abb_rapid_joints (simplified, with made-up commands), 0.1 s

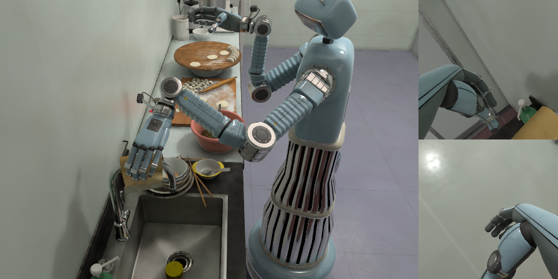R joints 52 -10 -6 137 -15 -92 76, 517 1 1360, 53 82 -19, 84 -50 19, 108, tips 16 23 126, 25 155 127, 7 155 127, -11 156 122, -28 156 103. L joints 33 76 -5 87 19 -109 85, 452 653 1157, 15 13 -98, 11 -99 -11, 28, tips 16 -67 126, 25 -112 127, 6 -112 127, -11 -112 122, -28 -115 106. Torso joints 447. Camera 0 1304 1841, 28 -75 -60, -94 -35 0
T_ROB_R: MoveAbsJ [52.0,-10.4,-6.0,136.9,-15.3,-92.2,76.2], v10, fine, tool0;
T_ROB_R: g_MoveTo 108.0;
T_ROB_R: Set_thumb [16.1,22.8,126.3];
T_ROB_R: Set_index [24.9,155.2,127.3];
T_ROB_R: Set_middle [6.5,155.1,127.3];
T_ROB_R: Set_ring [-11.4,155.8,122.5];
T_ROB_R: Set_little [-28.0,155.9,103.0];
T_ROB_L: MoveAbsJ [33.0,76.4,-4.5,87.5,18.8,-109.0,85.5], v10, fine, tool0;
T_ROB_L: g_MoveTo 27.7;
T_ROB_L: Set_thumb [16.4,-67.5,126.2];
T_ROB_L: Set_index [24.8,-111.6,127.4];
T_ROB_L: Set_middle [6.5,-111.7,127.4];
T_ROB_L: Set_ring [-11.1,-112.0,122.0];
T_ROB_L: Set_little [-27.5,-114.9,106.0];
Set_torso [446.9];

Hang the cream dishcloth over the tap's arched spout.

T_ROB_R: MoveAbsJ [51.8,-10.4,-6.0,137.0,-15.3,-92.1,76.2], v10, fine, tool0;
T_ROB_L: MoveAbsJ [32.6,79.9,-3.2,91.3,21.3,-108.3,82.9], v200, fine, tool0;
T_ROB_L: g_MoveTo 55.3;
T_ROB_L: Set_thumb [16.4,-48.5,128.2];
T_ROB_L: Set_index [24.8,-129.6,127.4];
T_ROB_L: Set_middle [6.5,-127.7,127.4];
T_ROB_L: Set_ring [-11.1,-127.9,123.0];
T_ROB_L: Set_little [-27.5,-132.9,106.0];
Set_torso [447.7];
